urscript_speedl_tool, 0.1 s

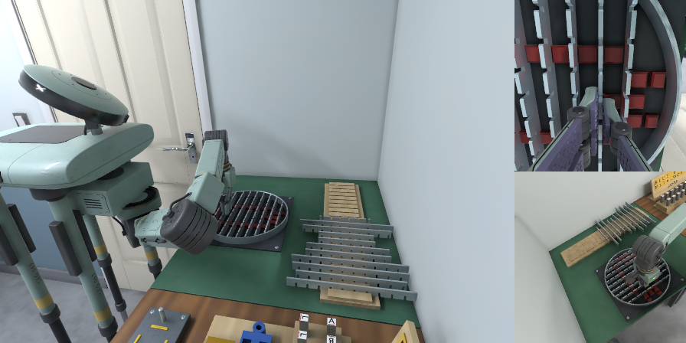R -146 526 875, 1 100 0, -97 1 23, 4. Base. Camera 1444, -3 41 91, 100 7 0

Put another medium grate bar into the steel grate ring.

speedl(in_tool([-0.002, -0.003, 0.006, 0.00, 0.00, 0.00]), a=5)
rq_move(215)
set_base([0.000, 0.000, 0.00])
